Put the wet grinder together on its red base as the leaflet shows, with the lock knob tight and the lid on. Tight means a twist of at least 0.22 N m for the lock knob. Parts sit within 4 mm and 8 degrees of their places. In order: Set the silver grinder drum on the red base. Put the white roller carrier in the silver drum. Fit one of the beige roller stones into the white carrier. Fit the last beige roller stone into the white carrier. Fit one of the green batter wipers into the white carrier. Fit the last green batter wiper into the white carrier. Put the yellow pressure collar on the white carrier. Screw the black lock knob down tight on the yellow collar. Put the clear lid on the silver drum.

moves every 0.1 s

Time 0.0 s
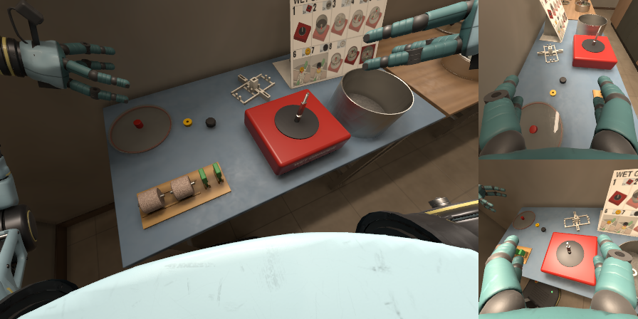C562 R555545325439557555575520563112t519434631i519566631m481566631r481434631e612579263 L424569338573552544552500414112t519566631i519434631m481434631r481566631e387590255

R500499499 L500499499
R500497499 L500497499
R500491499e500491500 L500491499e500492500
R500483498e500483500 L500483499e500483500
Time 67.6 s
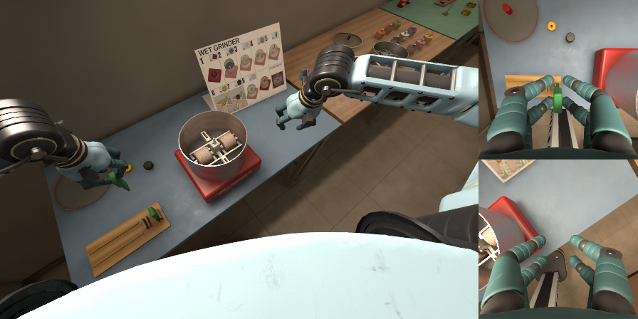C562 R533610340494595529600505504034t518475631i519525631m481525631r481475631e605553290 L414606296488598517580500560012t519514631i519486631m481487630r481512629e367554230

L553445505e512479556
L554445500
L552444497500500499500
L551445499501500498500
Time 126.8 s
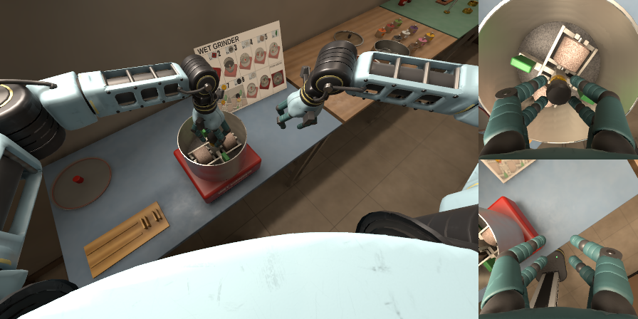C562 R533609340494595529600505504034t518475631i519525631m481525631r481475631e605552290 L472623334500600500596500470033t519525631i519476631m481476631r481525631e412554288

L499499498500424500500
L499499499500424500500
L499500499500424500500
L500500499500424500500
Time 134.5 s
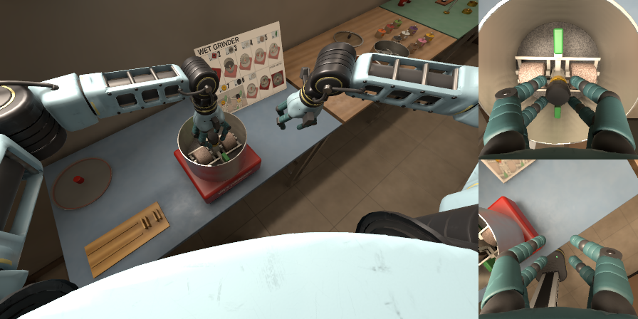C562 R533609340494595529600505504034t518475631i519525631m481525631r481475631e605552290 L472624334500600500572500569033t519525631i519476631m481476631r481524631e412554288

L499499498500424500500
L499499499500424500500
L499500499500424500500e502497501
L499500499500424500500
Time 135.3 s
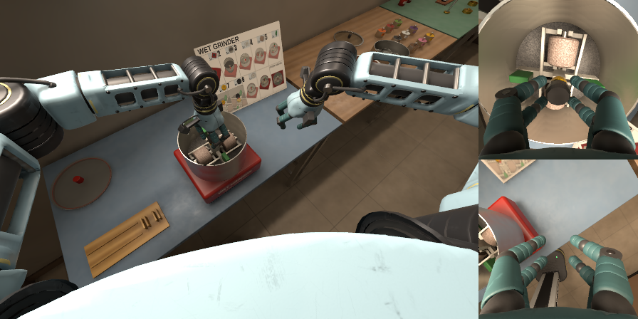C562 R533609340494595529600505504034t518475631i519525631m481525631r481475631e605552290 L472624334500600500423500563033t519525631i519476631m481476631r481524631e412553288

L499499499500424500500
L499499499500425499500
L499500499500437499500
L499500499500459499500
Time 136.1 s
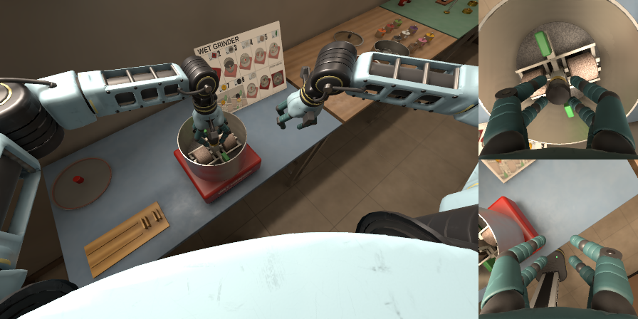C562 R533609340494595529600505504034t518475631i519525631m481525631r481475631e605552290 L472624334500600500405500470033t519525631i519476631m481476631r481524631e412553288

hold
L499499498500504500500t500496500i500505500m500504500r500496500
L499500498500509500500
L499500499500519500500
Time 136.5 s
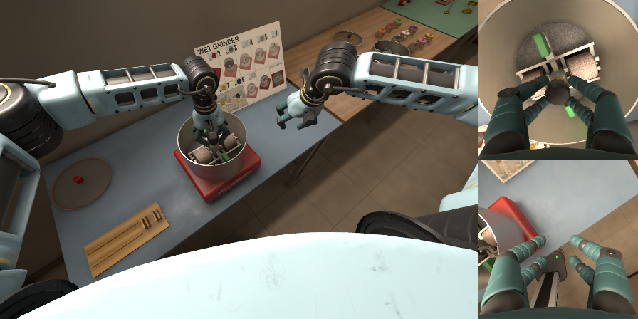C562 R533609340494595529600505504034t518475631i519525631m481525631r481475631e605552290 L472624334500600500404500473027t519522631i519479631m481478631r481521631e412553288

L499500499500532500500t500496500i500505500m500504500r500496500
L499499499500548500500i500505500m500504500r500496500
L500499498500561500500t500496500r500496500
L499499498500570500500t500496500i500499500m500504500r500496500
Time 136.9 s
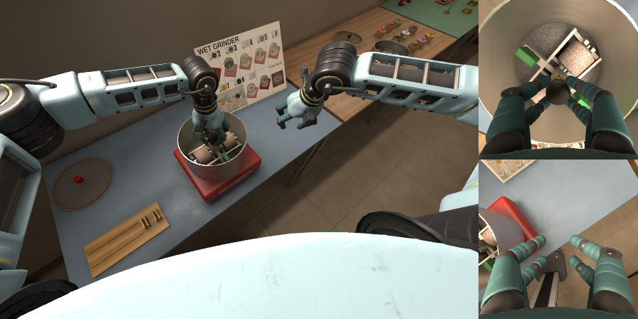C562 R533609340494595529600505504034t518475631i519525631m481525631r481475631e605552290 L472624334500600500404500528020t519518631i519482631m481482631r481518631e412553288

L499500498500574500500t500501501m500504501r500501501e502497501
L499500499501575500500r500501500
L499500498501576500500t500502500i500501500m500505500
L499500498500576500500i500501500m500506500
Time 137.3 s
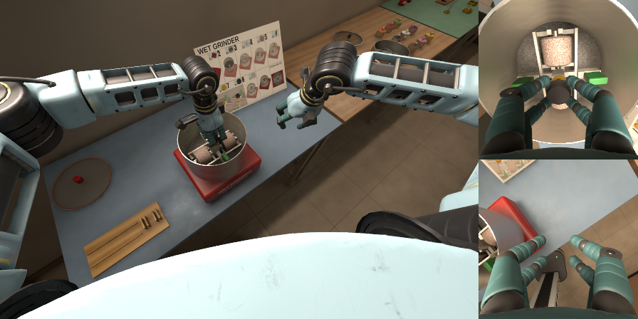C562 R533609340494595529600505504034t518475631i519525631m481525631r481475631e604552290 L472624334500600500447500585022t519519631i519481631m481484632r481519631e412553288

L498500499500576500500m500506500
L498500499500576500500m500506500
L498500499500576500500m500507499
L497500500501576500500m500508499
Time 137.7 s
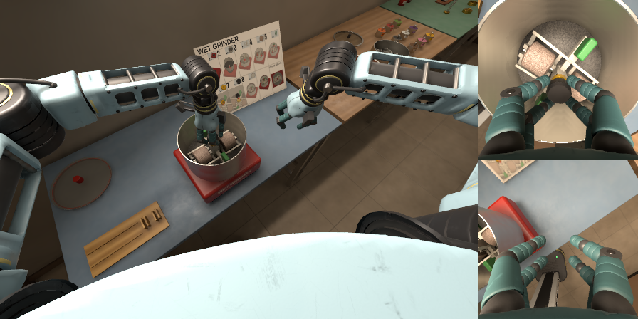C562 R533609340494595529600505504034t518475631i519525631m481525631r481475631e604552290 L472623334500600499538501592023t519520631i519481631m481488632r481519631e412553289

L497501500501576500500m500508499
L497501501501576500500t500496499i500507498m500507497r500494498
L497501501500576500500t500492498i500513496m500512494r500488496
L498501502500576500500t500488496i500518493m500517491r500483494
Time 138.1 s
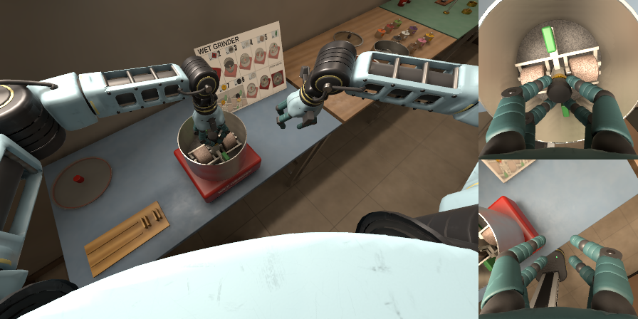C562 R533608340494595529600505504034t518475631i519525631m481525631r481475631e604552291 L472624334500600499595500533019t519518631i519484631m481491631r481514630e412554289

L499500502500576500500i500515494m500516492r500487495
L500500502501576500500t499489496i500515494m500516492
L500500502501576499500r500490496
L501500501501576499500
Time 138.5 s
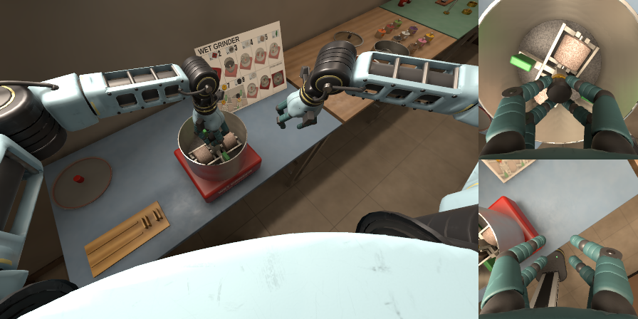C562 R533608340494595529600505504034t518475631i519525631m481525631r481475631e605552290 L472624334500600500592500460017t519518630i519484631m481492631r481512629e412554289

L501500501500576500500
L502500500500576500500
L502500500500576500500
L502500499500576500500e501498500
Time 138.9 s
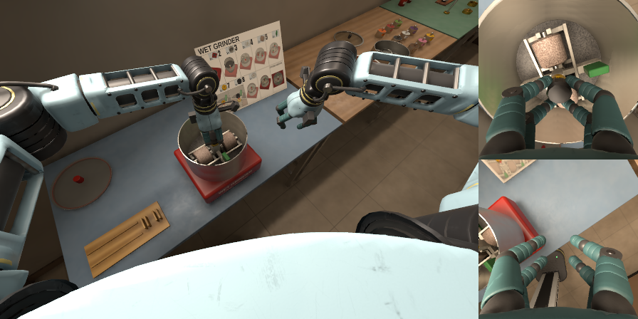C562 R533609340494595529600505504034t518475631i519525631m481525631r481475631e605552290 L472624334499600500521500402017t519518630i519484631m481492631r481512629e412555288

L502500498500576500500
L502500498500576500500
L502500497500572500500
L502500497500553500500
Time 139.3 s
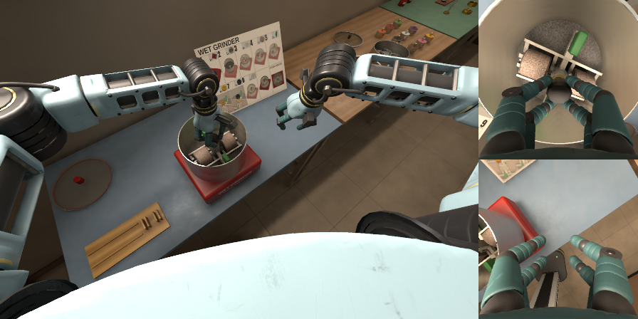C562 R533610339494595529600505504034t518475631i519525631m481525631r481475631e605552289 L472625334500600501450500413017t519518630i519484631m481492631r481512629e412555288

L501499496499530500500
hold
hold
L500500496500501500500
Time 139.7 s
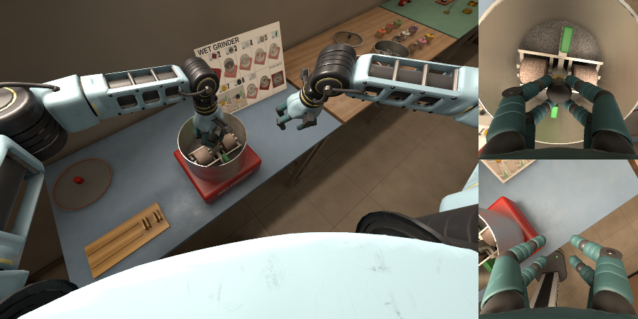C562 R533610339494595529600505504034t518475631i519525631m481525631r481475631e605552289 L472625334500600500429500429017t519518630i519484631m481492631r481512629e412555288

hold
hold
L499499498
hold
hold
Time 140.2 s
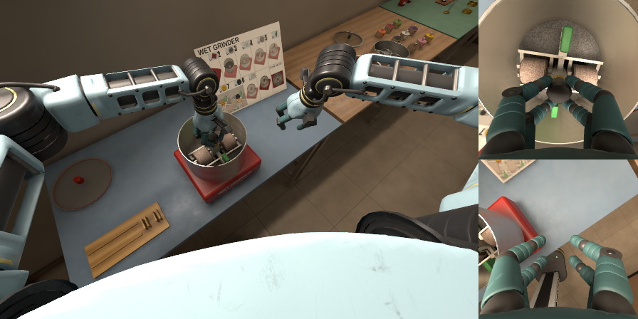C562 R533609339494595529600505504034t518475631i519525631m481525631r481475631e605552289 L472625335500600500429500429017t519518630i519484631m481492631r481512629e412555288

hold
L499499498500500500500
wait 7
L500499497500497500500t499491497i501512495m501512494r501492497
L500500496500492500500t500497499i500505498m500505498r500497499
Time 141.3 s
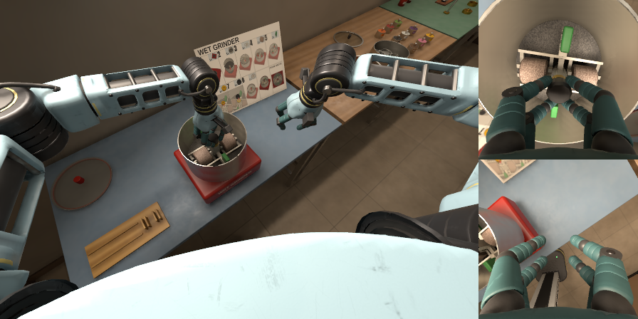C562 R533610339494595529600505504034t518475631i519525631m481525631r481475631e605553289 L472625335500600500430500429017t519518630i519484631m481492631r481512629e412555288

L500500495500481500500t500501500i500499500m500499500r500501500
L500500496500468500500t500503500i500497500m500497500r500503500
L500500496500452500500t500505500i500495500m500496500r500505500
L501500496500438500500t500508500i500492500m500485499r500510501
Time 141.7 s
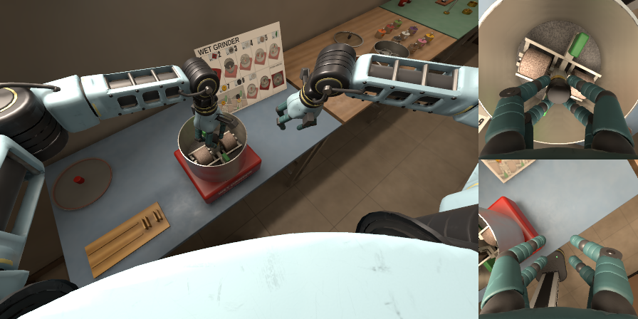C562 R533609339494595529600505504034t518475631i519525631m481525631r481475631e605552289 L472625334499600500461500408026t519522631i519480631m481486632r481515629e412555288

L500500497500429499500t499505500i500492500m500485498r500511501
L500500498500425499500t499501500i500496500m500486498r500510501
L499499500500424500500i500499500m500495499r500505501
L499499500500424500500i500501500m500501500r500501500
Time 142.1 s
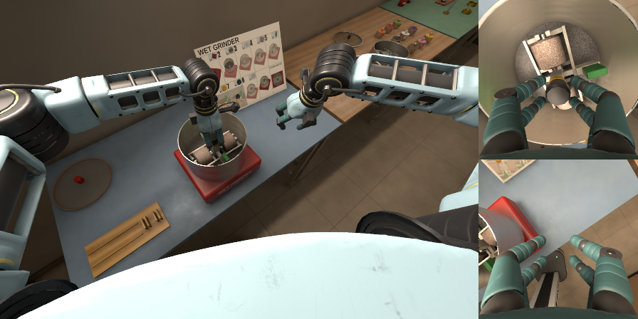C562 R533609340494595529600505504034t518475631i519525631m481525631r481475631e605553290 L472625334500600500532500405034t518525631i519475631m481472630r481525631e412556288

L499499499501424500500r500499500
L499499498501424500500m500503501r500499500
L499499498501424500500
L499500498500424500500e502498501
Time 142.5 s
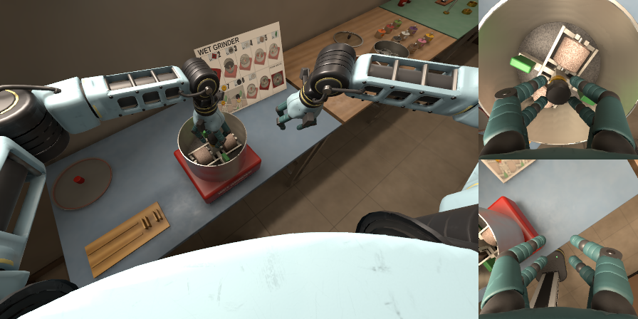C562 R533609340494595529600505504034t518475631i519525631m481525631r481475631e605553290 L472625334500600500596500471033t518524631i519475631m481475631r481524631e412556288

L499500499500424500500
L499500499500424500500
L499499499500424500500
L499499498500425500500
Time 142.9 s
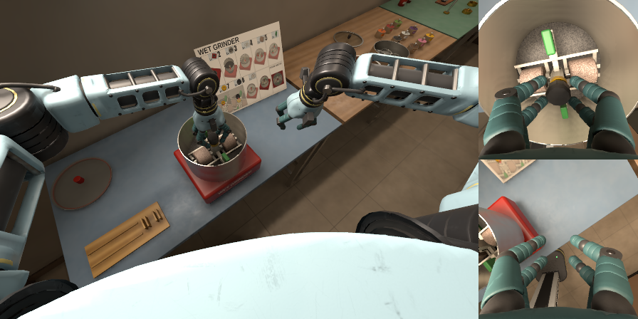C562 R533609340494595529600505504034t518475631i519525631m481525631r481475631e605552290 L472625334500600500590500543033t518524631i519475631m481476631r481524631e412555288

L499499498500425500500
L499499498500424500500
L499500499500424500500
L499500499500424500500
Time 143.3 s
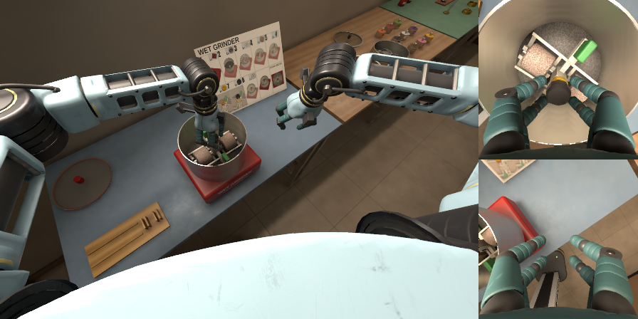C562 R533609340494595529600505504034t518475631i519525631m481525631r481475631e605552290 L472625334500600500518500598033t518524631i519475631m481476631r481524631e412556288

L499500499500424500500
L500499499500424500500
L500499498500424500500
L499499498500424500500
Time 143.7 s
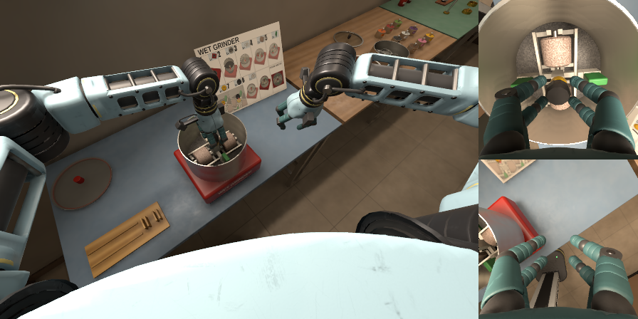C562 R533609340494595529600505504034t518475631i519525631m481525631r481475631e605552290 L472625334500600500438500578033t518524631i519475631m481476631r481524631e412556288

L499500498500424500500e502499501
L499500499500424500500
L499499499500424500500
L499499499500428500500
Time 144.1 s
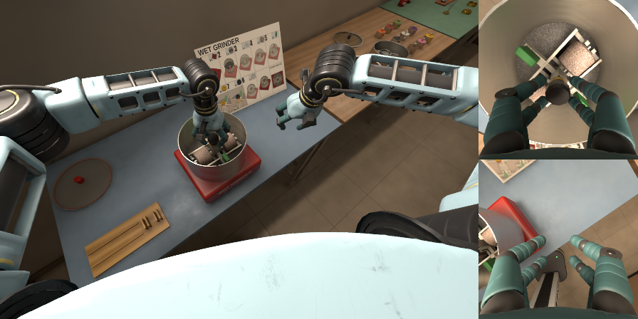C562 R533610340494595529600505504034t518475631i519525631m481525631r481475631e605553290 L472625334500600500400500505033t518524631i519475631m481476631r481524631e412556288

L499499499500448500500
L499500499500470500500
hold
hold
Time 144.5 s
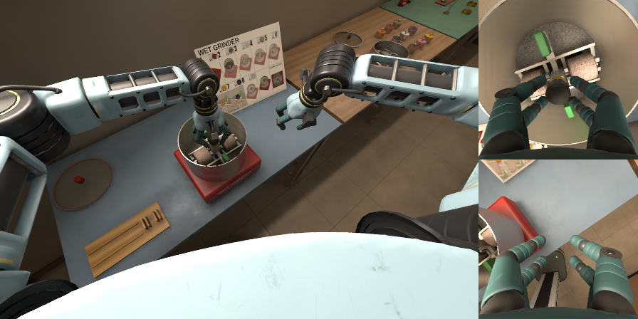C562 R533610340494595529600505504034t518475631i519525631m481525631r481475631e605553290 L472625334500600500405500470033t518524631i519475631m481476631r481524631e412556288

L499499498
hold
hold
L499499498500504500500t500496500i500504500m500505500r500496500
L499500499500509500500
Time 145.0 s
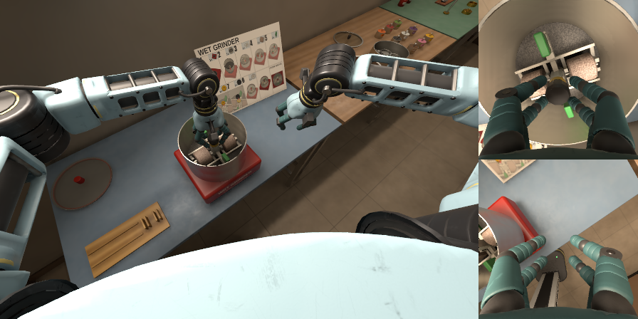C562 R533610340494595529600505504034t518475631i519525631m481525631r481475631e605553290 L472625334500600500404500472029t518522631i519477631m481478631r481523631e412556288

L499500499500520500500t500496500i500504500m500505500r500496500
L500500499500532500500t500496500i500504500m500505500r500496500
L500499498500549500500t500496500i500504500m500505500r500496500
L499499498500563500500t500496500i500504500m500505500r500496500
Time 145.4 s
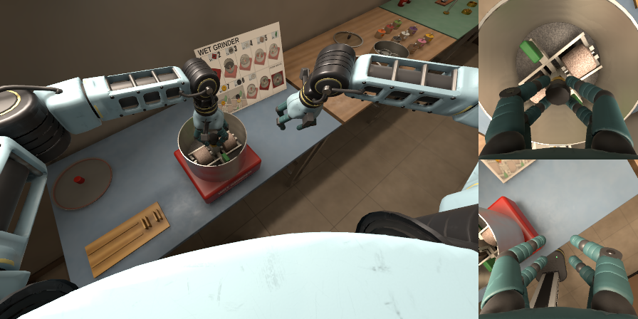C562 R533610340494595529600505504034t518475631i519525631m481525631r481475631e605553290 L472625334500600500400500501021t518518631i519481631m481483631r481519631e412556288

L499499498500573499500t500496500i500504500m500505500r500496500
L499500498500577499500t500501500i500504500m500499500r500496500
L499500498500579500500t500497499i500506498m500507497r500494498
L499500498501579500500t500489496i500518493m500519492r500483493
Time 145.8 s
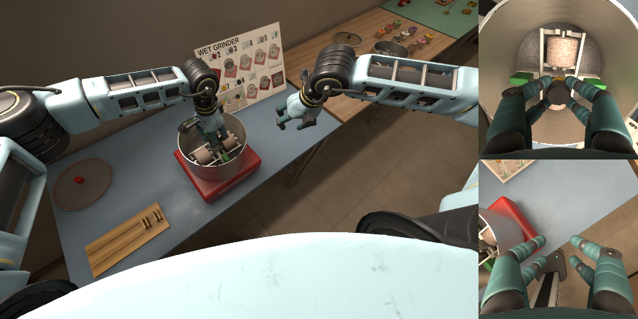C562 R533610340494595529600505504034t518475631i519525631m481525631r481475631e605553290 L472625334500600500442500581016t518516631i519484631m481485631r481517631e412556288

L499500499501580500500t500481492i500527486m500530484r500473486
L499499499500580500500t500481491i500529484m500530483r500471484
L499499499500580500500r500471484
L499499499500579500500t499484492
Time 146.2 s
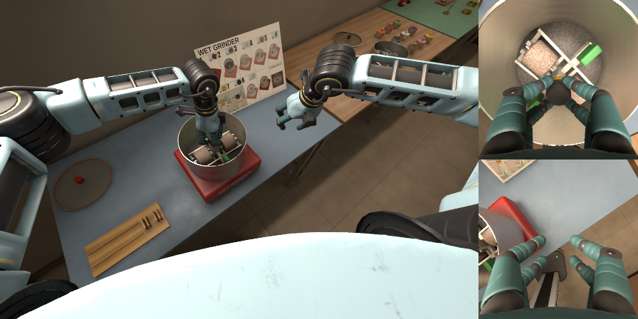C562 R533610340494595529600505504034t518475631i519525631m481525631r481475631e605553290 L472625334500600500515500599011t519513629i519486630m481488630r481515630e412557288

L499499499500579500500
L499499499500580500500
L499499499500580500500
L499499499500576499500e500496500
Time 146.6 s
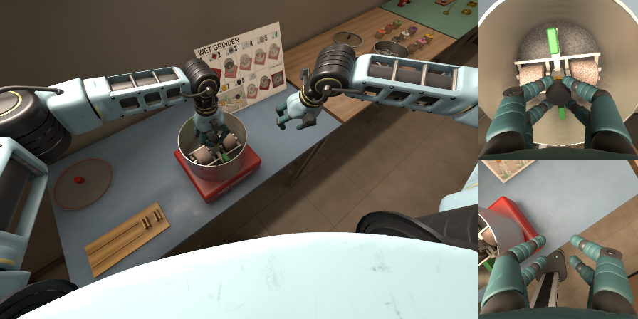C562 R533610340494595529600505504034t518475631i519525631m481525631r481475631e605553290 L472625334499600499591501541011t519513629i519486630m481488630r481515630e412557288

L499499499500555499500
hold
L499498498501513500500
Lt499490496i500520491m500520490r500479490
